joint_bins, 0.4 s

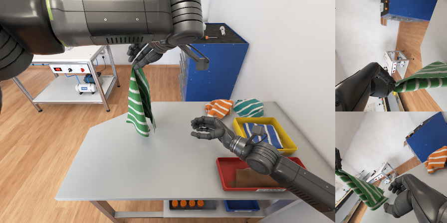R joints 23 55 -40 120 45 -12 93, 457 -100 160, 14 97 -18, 99 -14 0, 36, tips 15 22 124, 21 72 125, 4 72 125, -12 73 121, -28 75 109. L joints 123 9 -101 86 66 -106 44, 533 90 366, 7 72 -69, -100 10 0, 0, tips 14 -44 123, 20 -52 126, 5 -48 126, -13 -47 121, -27 -49 109. Torso joints 278. Base. Head 0 40. Camera 103 -1 574, 73 0 -68, 0 -100 0

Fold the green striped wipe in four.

78 68 172 153 54 76 142 95 128 128 128 128 128 128 128 128 128 128 128 128 128 128 128 134 111 108 94 149 123 144 0 128 128 128 128 128 128 128 128 128 128 128 128 128 128 128 128 128 128 128 128 128
